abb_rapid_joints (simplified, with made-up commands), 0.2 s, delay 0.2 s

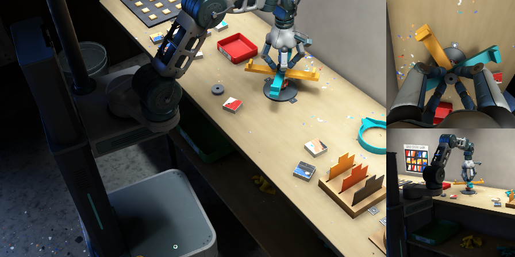R joints 68 -77 34 78 0 68 -145, 574 -82 936, 1 0 -100, -90 43 -1, 34, tips 0 -26 156, 26 0 157, 0 27 157, -27 0 157. Torso joints 559. Base. Camera -104 -1188 1961, 21 67 -71, 92 -38 -9
MoveAbsJ [68.1,-77.0,33.7,77.8,-0.3,67.9,-145.3], v10, fine, tool0;
g_MoveTo 34.5;
Set_thumb [0.0,-26.1,156.3];
Set_index [25.9,0.0,157.4];
Set_middle [0.0,27.4,157.3];
Set_ring [-27.0,0.0,156.9];
Set_torso [558.9];
Set_base [0.0,0.0,0.0];

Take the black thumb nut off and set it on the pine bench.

MoveAbsJ [66.2,-75.0,32.6,79.6,-0.1,67.5,-93.4], v40, fine, tool0;
g_MoveTo 39.2;
Set_thumb [0.0,-28.8,157.3];
Set_index [29.0,0.0,157.3];
Set_middle [0.0,28.4,157.3];
Set_ring [-28.6,0.0,156.8];
